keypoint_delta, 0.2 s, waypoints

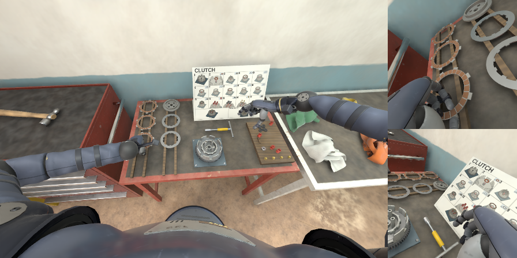R 250 507 413, -35 93 -11, -62 -14 77, 54, tips 15 0 124, 15 94 125, 6 44 74, -10 40 66, -21 39 60. L -265 664 340, 0 100 0, 31 0 -95, 5, tips 18 -32 107, 19 -60 109, 6 -44 65, -10 -41 58, -21 -40 52. Base. Camera 1475, 0 82 58, 100 0 0

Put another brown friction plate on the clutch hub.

R500500499496499504502500498t500500500m500499499r500500500l501500500 L500489501498500505502500495t501491496i501510494m500500499r500500500l500499499 B500500500
